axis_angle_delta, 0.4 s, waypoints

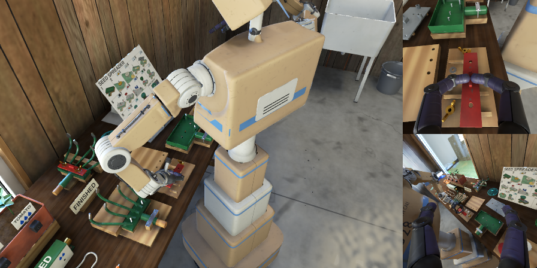R 339 -124 1351, 7 91 -40, 86 -26 -44, 126, tips 0 -74 146, 0 74 147. L 137 279 875, 39 -66 -65, -86 -50 -1, 1, tips 0 10 130, 0 -8 130. Base. Camera -606 691 1955, 56 -43 -71, -61 -79 -1

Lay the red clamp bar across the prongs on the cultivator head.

right position: 0.0 0.0 0.0
left position: 0.1 -0.1 0.9; rotation: -0.90 -0.43 0.01 0.2; gripper: 0.0; thumb: 0.0 -1.6 -1.2; index: 0.0 2.5 -1.9
base: 0.0 0.0 0.0
